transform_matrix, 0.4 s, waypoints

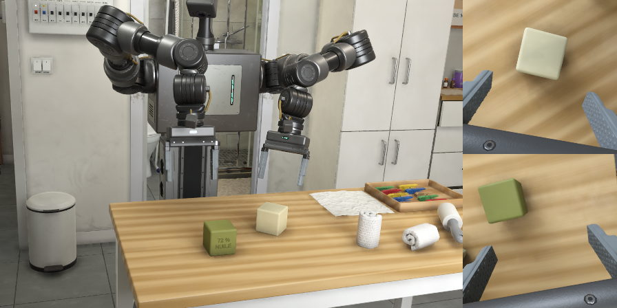R 630 -184 1004, 21 0 -98, 0 -100 0, 100. L 568 80 965, 25 -24 -94, -69 -73 0, 100. Camera 1829 -498 1403, -91 31 -26, 31 95 5
right matrix: 0.978 -0.002 0.208 0.630 -0.001 -1.000 -0.005 -0.184 0.208 0.005 -0.978 1.004; gripper: 0.100
left matrix: 0.682 -0.689 0.248 0.568 -0.646 -0.725 -0.239 0.080 0.344 0.003 -0.939 0.965; gripper: 0.100

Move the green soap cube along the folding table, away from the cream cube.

right matrix: 0.941 -0.004 0.338 0.676 -0.004 -1.000 0.001 -0.124 0.338 -0.002 -0.941 0.921
left matrix: 0.683 -0.689 0.244 0.568 -0.647 -0.725 -0.237 0.081 0.340 0.004 -0.940 0.965
